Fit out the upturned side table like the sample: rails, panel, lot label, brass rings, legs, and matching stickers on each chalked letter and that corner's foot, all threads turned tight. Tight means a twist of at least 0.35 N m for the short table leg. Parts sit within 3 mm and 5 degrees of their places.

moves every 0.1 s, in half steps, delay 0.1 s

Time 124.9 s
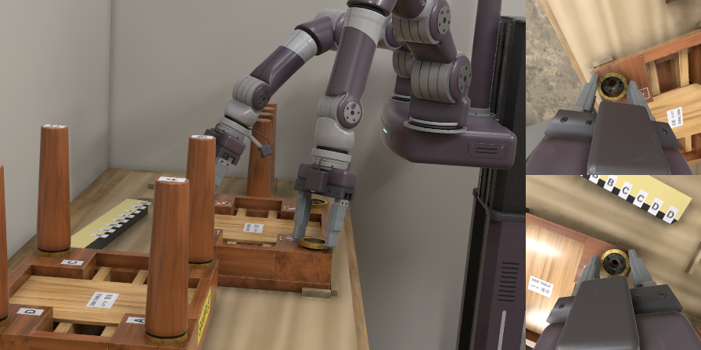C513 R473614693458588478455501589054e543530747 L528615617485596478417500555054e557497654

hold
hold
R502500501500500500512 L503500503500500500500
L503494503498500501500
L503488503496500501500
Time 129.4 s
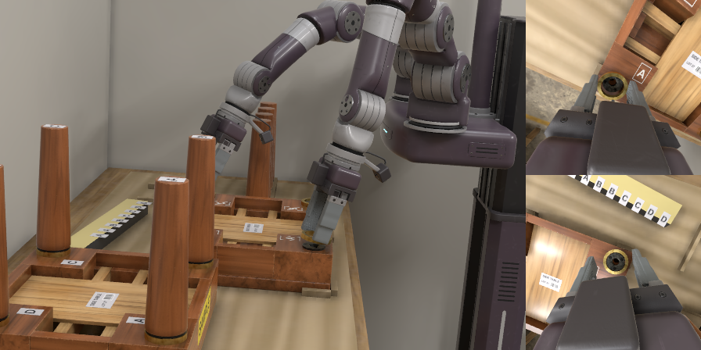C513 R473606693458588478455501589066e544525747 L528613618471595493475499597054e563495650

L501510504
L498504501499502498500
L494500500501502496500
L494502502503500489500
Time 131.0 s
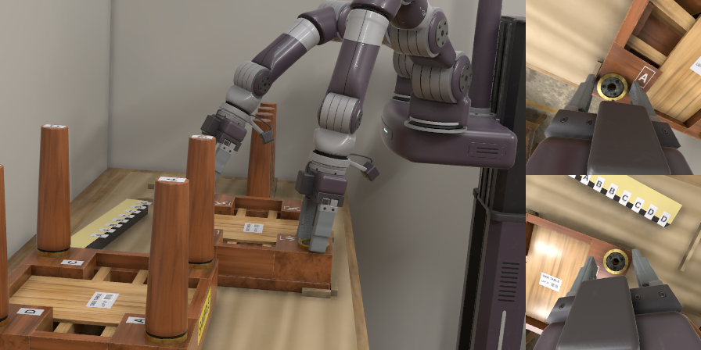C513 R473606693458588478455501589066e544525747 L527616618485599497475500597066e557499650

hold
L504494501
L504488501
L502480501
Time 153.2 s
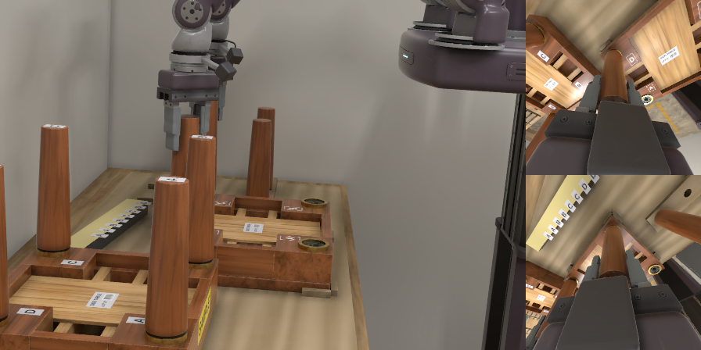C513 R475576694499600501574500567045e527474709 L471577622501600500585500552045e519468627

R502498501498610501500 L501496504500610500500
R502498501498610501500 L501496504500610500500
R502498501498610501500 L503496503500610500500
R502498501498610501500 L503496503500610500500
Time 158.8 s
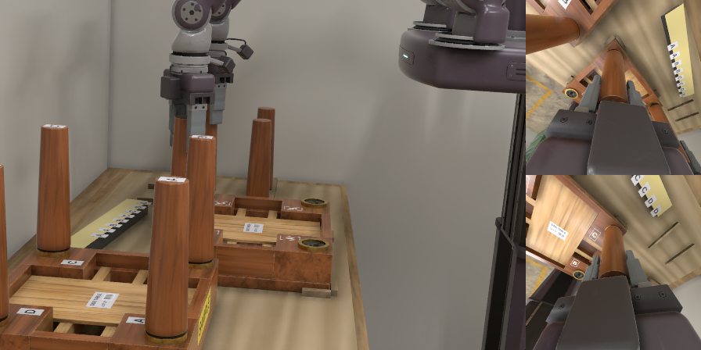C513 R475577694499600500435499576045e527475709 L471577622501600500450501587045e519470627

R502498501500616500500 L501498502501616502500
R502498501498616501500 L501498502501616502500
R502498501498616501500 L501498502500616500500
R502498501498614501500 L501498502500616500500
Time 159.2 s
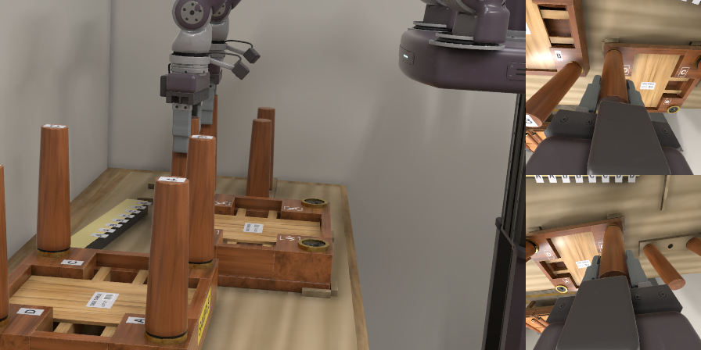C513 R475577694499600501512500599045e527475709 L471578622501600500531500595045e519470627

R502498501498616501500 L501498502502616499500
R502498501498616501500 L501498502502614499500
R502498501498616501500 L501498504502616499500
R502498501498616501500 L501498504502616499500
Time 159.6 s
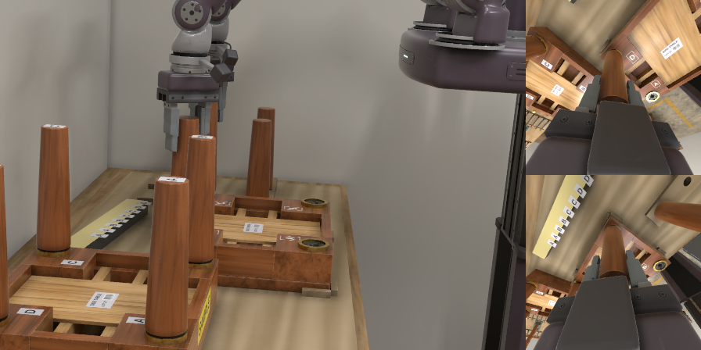C513 R475577694499600501582500558045e527475709 L471578621501600500591500542045e519470627

R502498501498616501500 L501498504502616499500
R502498501499616502500 L503498503502614499500
R502498501499614502500 L503498503500614500500
R502498501499614502500 L503498503500616500500
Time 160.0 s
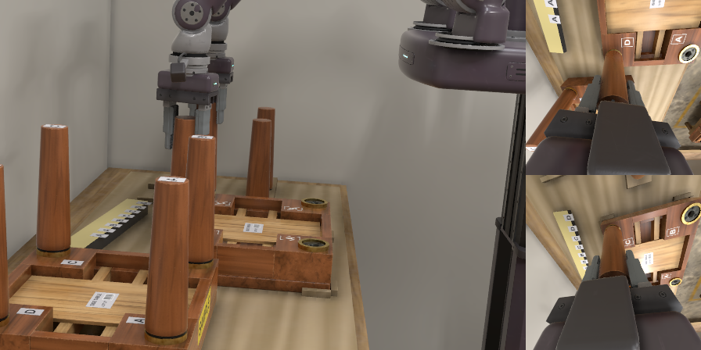C513 R475577694500600501598500478045e527475709 L471578621501600500592499461045e519470627

R502498501499616502500 L503498503500616500500
R502498501501608502500 L503498503500608500500
R502498501500570500500 L503498503500570500500
L503498503500528500500
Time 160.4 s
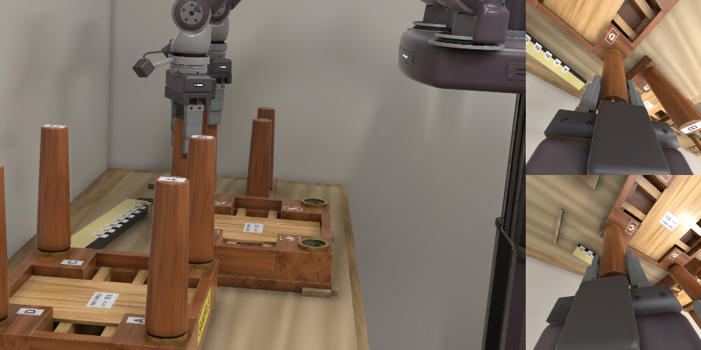C513 R475577694499600500554500416045e527475709 L471578622501600500538500407045e519470627

hold
hold
R502498501500454500511 L503498503500452500511
R502498501501408502500 L503496503500406500500
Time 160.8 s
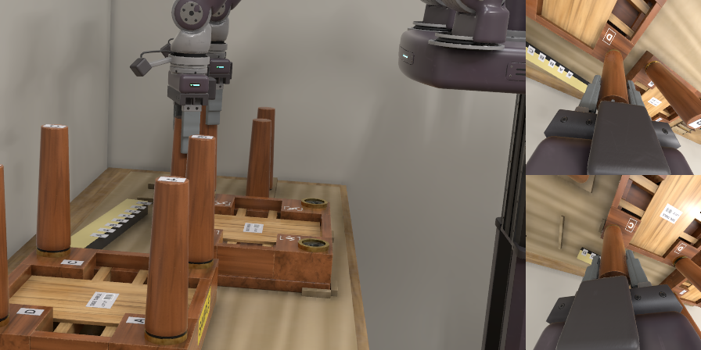C513 R475577694499600500553500415045e527475709 L471578622501600500535500406045e519470627

R502498501501386502500 L503496503500386500500
R503498503500386500500 L503496503500384500500
R503498503500386500500 L503496503500382500500
R503498503500384500500 L503498503500382500500
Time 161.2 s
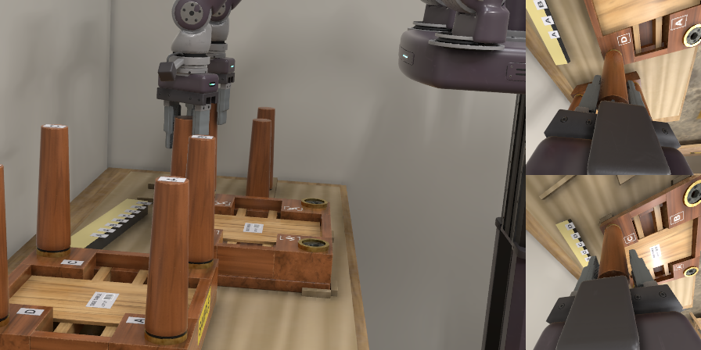C513 R475577694499600500598501479056e527475709 L471578621501600500592499460045e519470627

R503498503500384500500 L503498503500384500500
R502498501500384500500 L502498501500384500500
R502498501500384500500 L502498501500384500500
R504498501500384500500 L502498501500384500500
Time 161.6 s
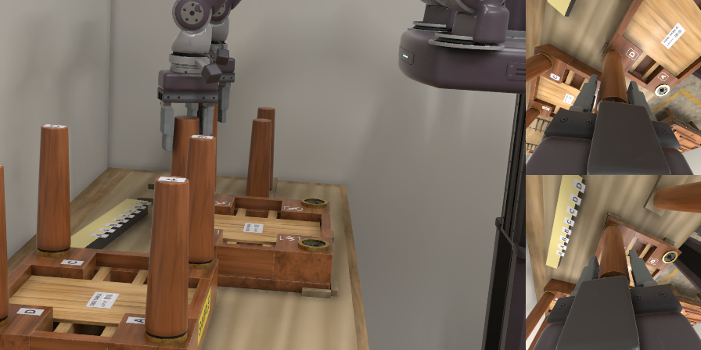C513 R475577694499600500581501558056e527475709 L471578622500600500591500542056e520470627

R502498501501386502500 L502498501500386500500
R502498501501386502500 L502496501500386500500
R502498501502386499500 L504498501500386500500
R502498501502384499500 L504498501500384500500
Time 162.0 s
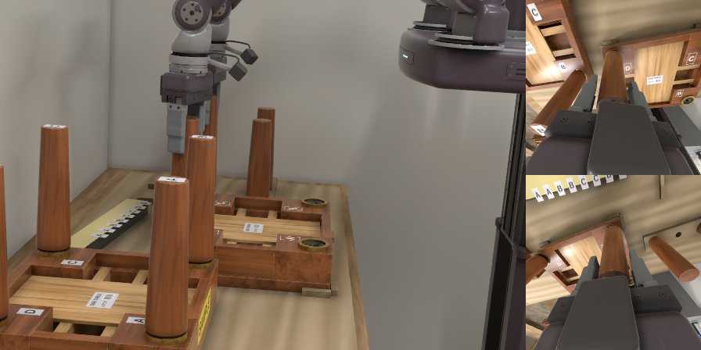C513 R475577694499600500512500599056e527475709 L471578622500600500530500595056e520470627

R502498501500384500500 L502498501500384500500
R502498501500386500500 L502496501500384500500
R503498503500386500500 L502498501500384500500
R503498503500384500500 L502498501500386500500
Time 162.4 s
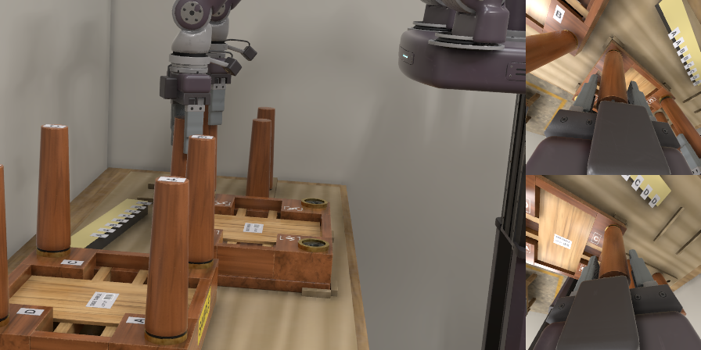C513 R475577694499600500434499575056e527475709 L471578622501600500449500586056e520470627

R504498501501384502500 L502498501500386500500
R502498501501384502500 L502498501500386500500
R502498501500386500500 L502498501500384500500
R502498501500386500500 L502498501500384500500
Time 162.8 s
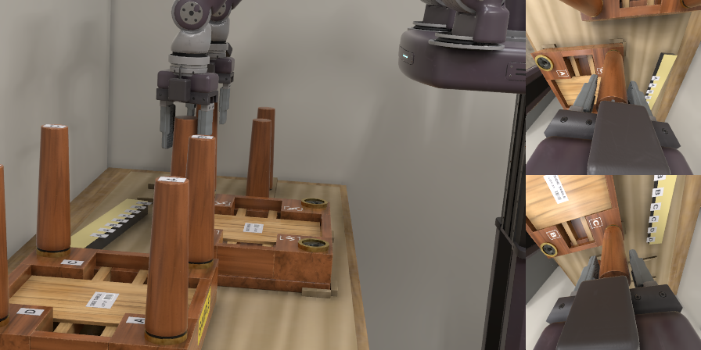C513 R475577694499600500400499502056e527475709 L471578622501600500402501521056e520470627

R502498501501384502500 L503496503500384500500
R502498501501384502500 L503496503500386500500
R502498501500386500500 L502498501498386501500
R502498501500386500500 L502498501498384501500
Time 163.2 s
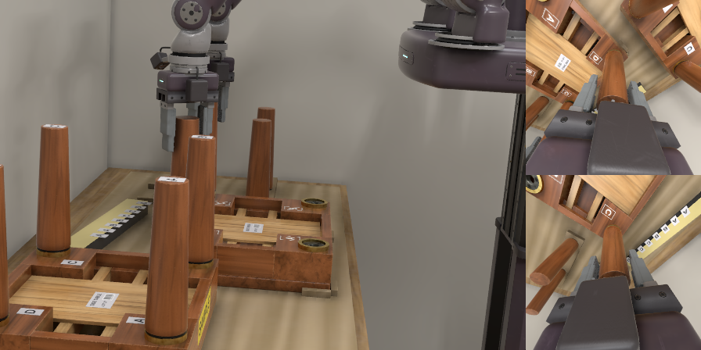C513 R475577694499600500431499427056e527475709 L471578622501600500419501442056e520470627

R503498503501384502500 L502498501500384500500
R503498503501398502474 L502496501500400500474
R502498501500476500500 L502498501500476500500
R502500501500562500500 L502498501498562501500
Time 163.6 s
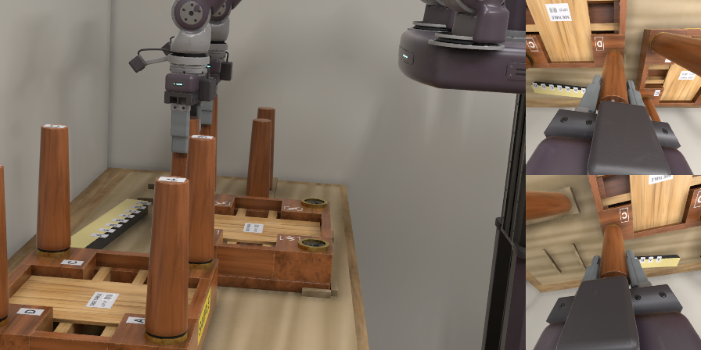C513 R475577694499600500497500400045e527475709 L471578622501600501478501402045e520470627

R502500501500608500500 L502498501501608502500
R502500501500616500500 L502498501501616502500
R502500501500616500500 L502498501500616500500
R502500501500616500500 L502498501498616501500
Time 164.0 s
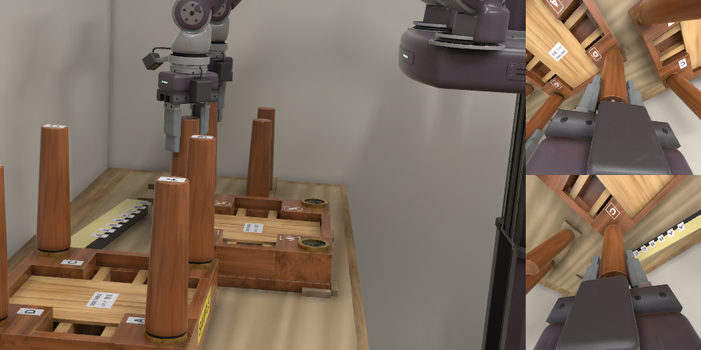C513 R475577694499600500431500428045e527475709 L471578622501600501418501442045e520470627

R502500501498614501500 L502498501500614500500
R502500501498616501500 L502498501500616500500
R502500501498616501500 L502498501500616500500
R502500501498616501500 L502498501500616500500
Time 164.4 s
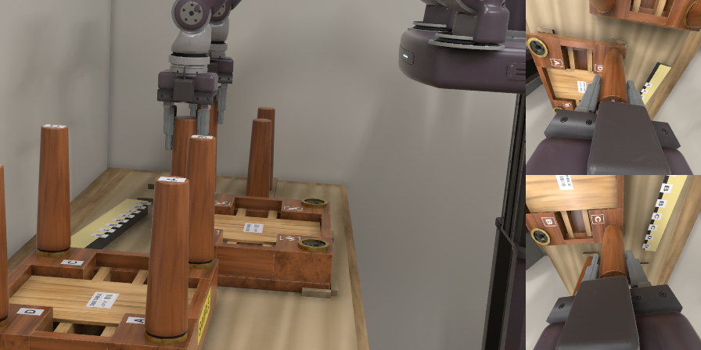C513 R475577694499600500400499503045e527475709 L471578622501600500402501521045e520471627

R502500501500616500500 L502498501500616500500
R502500501500616500500 L502498501500616500500
R502500501500616500500 L502498501500616500500
R502500501498616501500 L502498501500614500500
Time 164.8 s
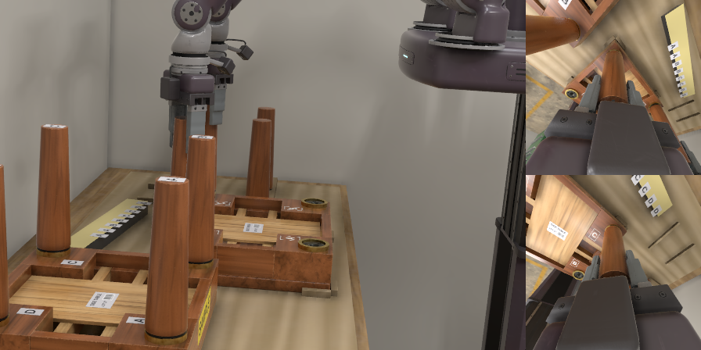C513 R475577694499600501435499576045e527475709 L471578622501600500450501587045e520471627

R502500501498616501500 L502498501502616499500
R502500501498616501500 L501498502502616499500
R502500501498614501500 L501498502502616499500
R502500501498614501500 L501498502502614501500
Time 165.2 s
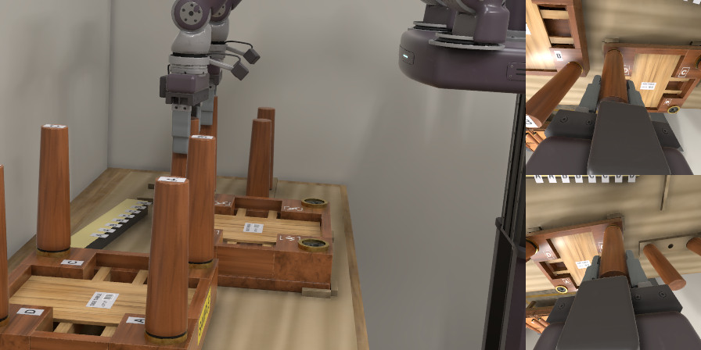C513 R475577694499600501512499599045e527475709 L471578622501600499531500595045e520471627

R502500501498616501500 L502498501502616501500
R502500501498616501500 L502498501502616499500
R502500501498616501500 L502498501500616500500
R502500501498616501500 L502498501500614500500
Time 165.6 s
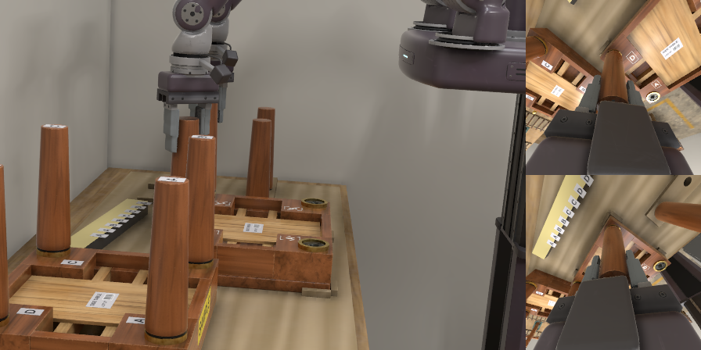C513 R475577694499600501582500558045e527475709 L471578622500600500591500541045e520471627

R502500501498616501500 L502498501500614500500
R502500501499614502500 L502498501500616500500
R502500501501616502500 L502498501500616500500
R502500501501616502500 L502498501500616500500
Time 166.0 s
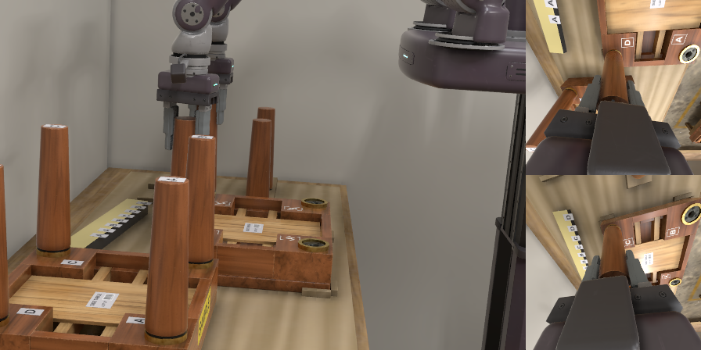C513 R475577694500600500598500479045e527475709 L471578622500600500592500460045e520471627

R502500501501614502500 L502498501500616500500
R502500501501608502500 L502498501500608500500
R502500501501570502500 L502498501500568500500
L502498501500528500500
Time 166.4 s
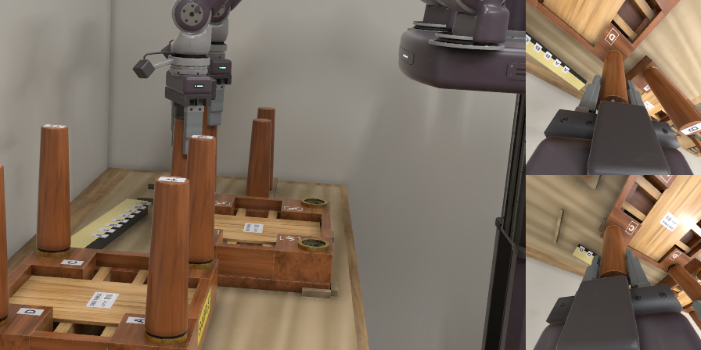C513 R475577694499600500554500416045e527475709 L471578622501600500538500407045e520471627

hold
hold
R502498501500454500511 L502498501500454500511
R502498501501408502500 L502498501500406500500
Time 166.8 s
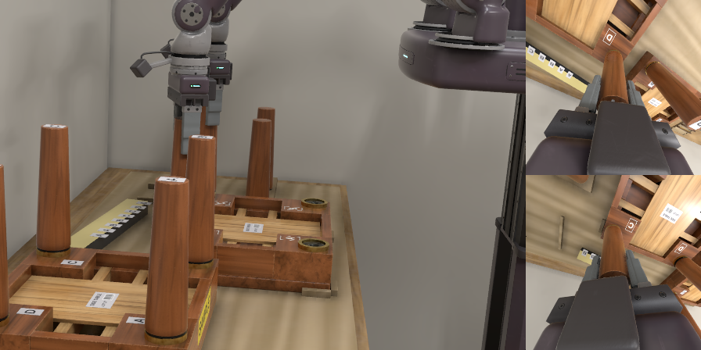C513 R475577694499600500552500415045e527475709 L471578622501600500535500406047e520471627

R502498501501386502500 L502498501500386500500
R502496501501384502500 L502496501500384500500
R502496501500384500500 L503496503498384501500
R502498501500384500500 L503498503498386499500
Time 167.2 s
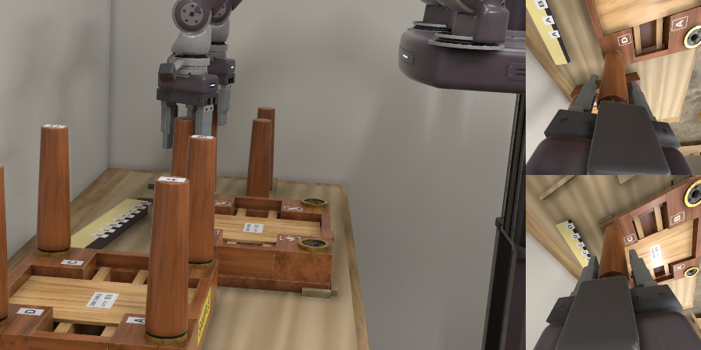C513 R475577694499600500598501479056e527475709 L471578622500600500592500461056e520471627

R502498501500384500500 L502498501500386500500
R502498501500384500500 L502498501500384500500
R502498501500384500500 L502498501500384500500
R502498501500386500500 L504498501500384500500
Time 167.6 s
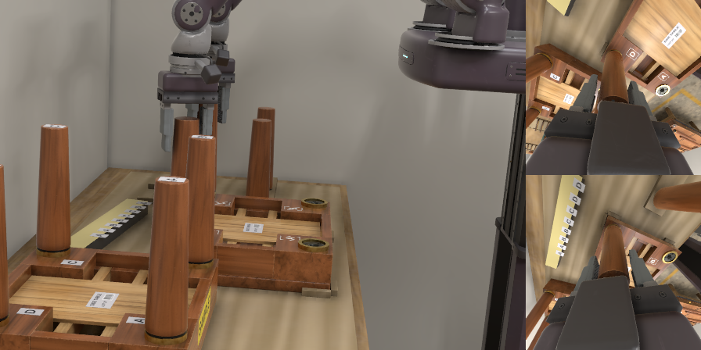C513 R475577694499600500581501559056e527475709 L471578622501600500591499542056e520471627

R502498501501386502500 L504498501500384500500
R502498501501386502500 L502498501500386500500
R502498501500384500500 L502498501500386500500
R503498503502384499500 L502498501500384500500
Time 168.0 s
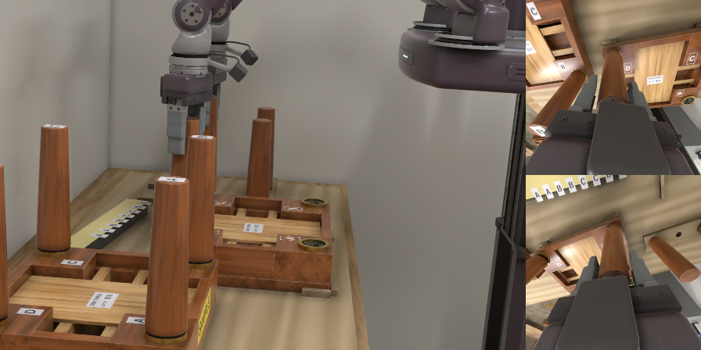C513 R475577694499600500512500599056e527475709 L471578622501600500530500595056e520471627

R503498503502384499500 L502498501500384500500
R502498501500384500500 L503498503500384500500
R502498501500386500500 L503498503500386500500
R502498501501386502500 L502496501500386500500
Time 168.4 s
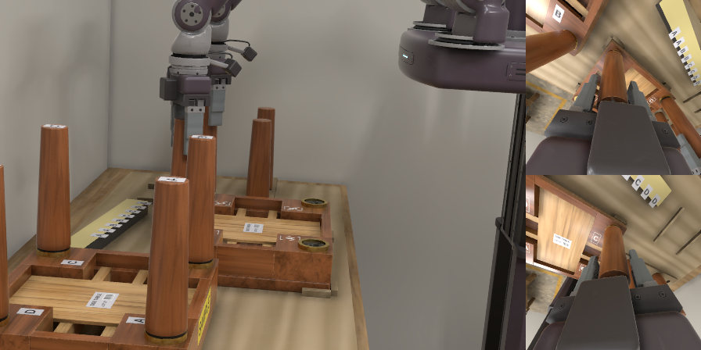C513 R475577694499600500434499575056e527475709 L471578622501600500449500586056e520471627

R502498501501384502500 L502496501500384500500
R502498501500384500500 L502498501500384500500
R502498501500386500500 L502498501500386500500
R502498501500386500500 L502498501498386501500
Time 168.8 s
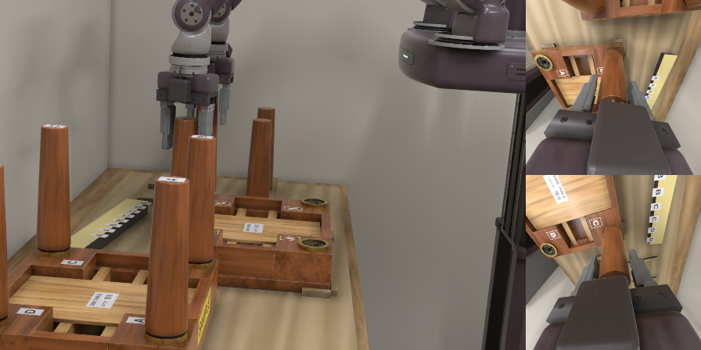C513 R475577694499600500400499502056e527475709 L471578622501600500402501521056e520471627

R502498501501384502500 L502498501498384501500
R502498501501384502500 L502498501500384500500
R502498501500384500500 L502498501500384500500
R502498501502386499500 L502498501500386500500
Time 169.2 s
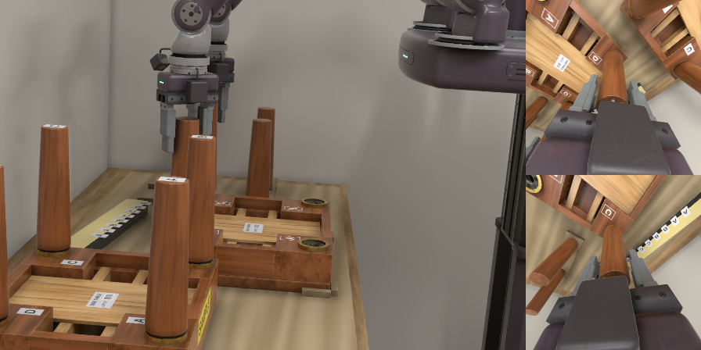C513 R475577694499600500432499427056e527475709 L471578622501600500419501441056e520471627

R503498503501386502500 L502498501498386501500
R505498503500400500474 L502498501498400501474
R502500501500478500500 L503498503500478500500
R502500501500562500500 L503498503500562500500
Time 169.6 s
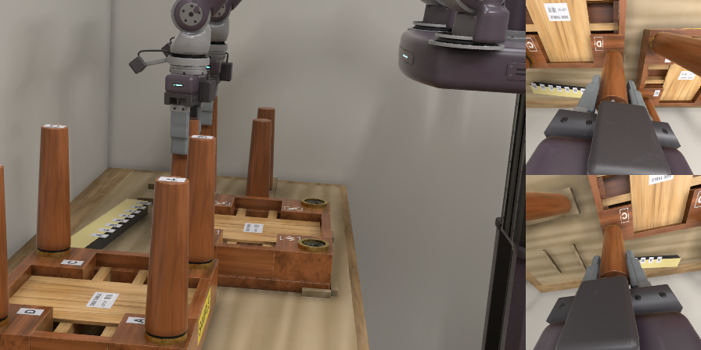C513 R475577694499600500497500400045e527475709 L471578622501600500478500402045e520471627

R502500501500606500500 L502498501500606500500
R502500501500616500500 L502498501500614500500
R502500501500616500500 L502498501500616500500
R502500501500616500500 L502498501502616499500
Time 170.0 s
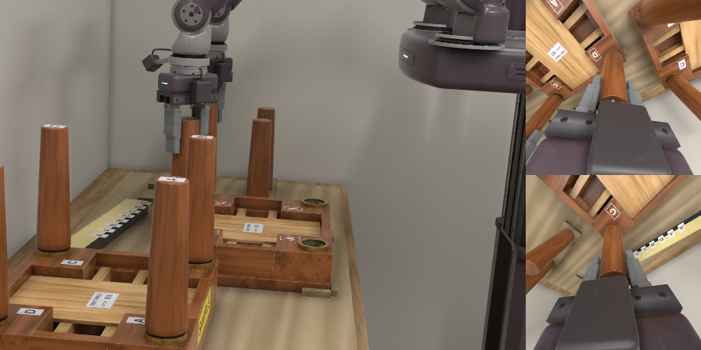C513 R475577694499600500431500428045e527475709 L471578622501600500419500442045e520471627

R502500501498616501500 L502498501502616499500
R502500501498616501500 L502498501500616500500
R502500501500616500500 L502498501500616500500
R503500503500616500500 L502498501500616500500
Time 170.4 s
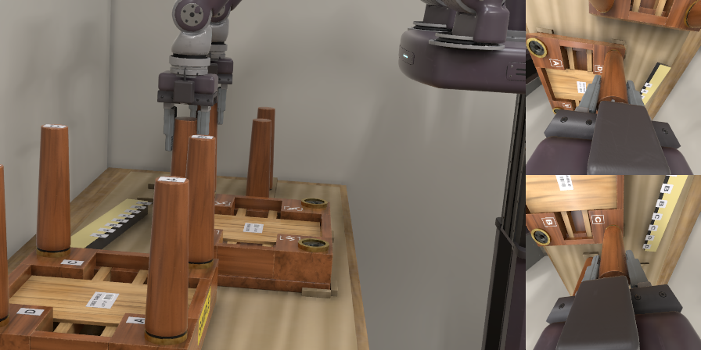C513 R475577694499600500400499503045e527475709 L471578622501600500402501522045e520471627

R503500503500614500500 L502498501500614500500
R503500503500614500500 L502498501500614500500
R503500503500616500500 L502498501500616500500
R504500501500616500500 L502498501500616500500
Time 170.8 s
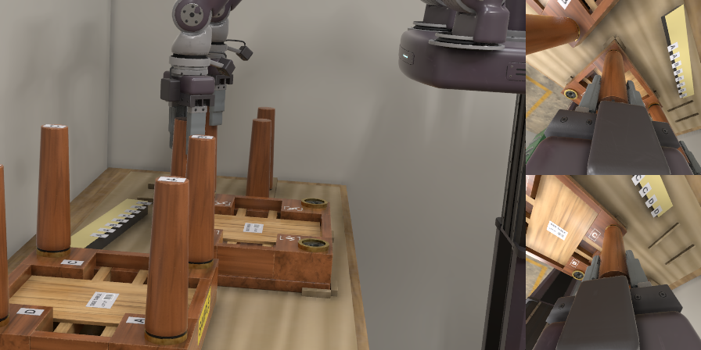C513 R475577694499600500435499576045e527476709 L471578622501600500450500587045e520471627

R504500501500616500500 L502498501500616500500
R504500501498616501500 L502498501500616500500
R504500501498616501500 L502498501500616500500
R504500501500616500500 L502498501500616500500
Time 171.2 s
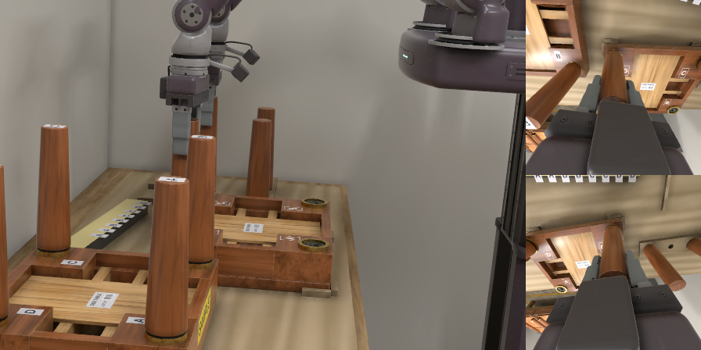C513 R475578694499600500512500599045e527475709 L471578622501600500531500595045e520471627

R504500501498616501500 L502498501500616500500
R504500501498614501500 L502498501500616500500
R504500501498614501500 L502498501500614500500
R504500501498616501500 L502498501500614500500
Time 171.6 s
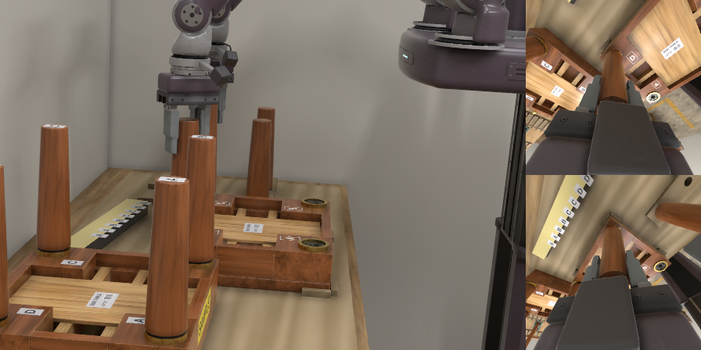C513 R475578695499600501582500558045e527475709 L471579622501600500591500541045e520471627

R504500501498616501500 L502498501500616500500
R502500501498616501500 L502498501500616500500
R502500501498614501500 L502498501500614500500
R502500501498616501500 L502498501500616500500
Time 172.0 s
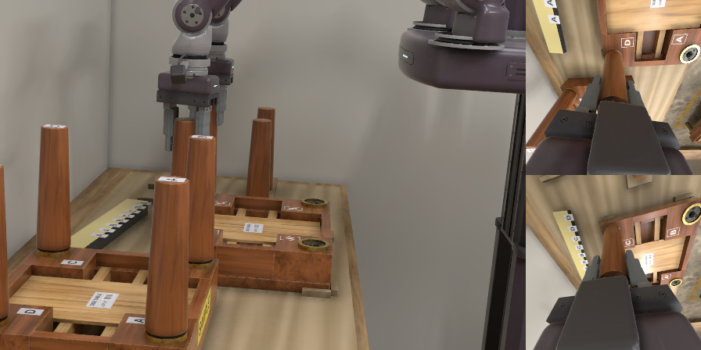C513 R475578695499600500598501479045e527476709 L471579622500600500592500461045e520471627

R502500501500616500500 L502498501500616500500
R502500501500608500500 L502498501500608500500
R502500501500568500500 L502498501500568500500
R502500501500528500500 L502498501500528500500
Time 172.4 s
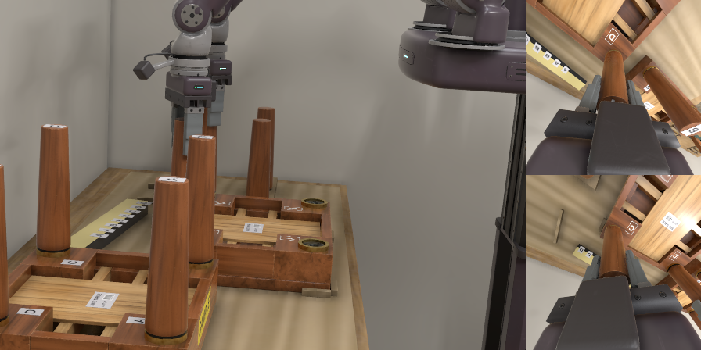C513 R475578694499600500555501416045e527476709 L471579622500600500538500407045e520472627

hold
hold
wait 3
Le487498499
hold
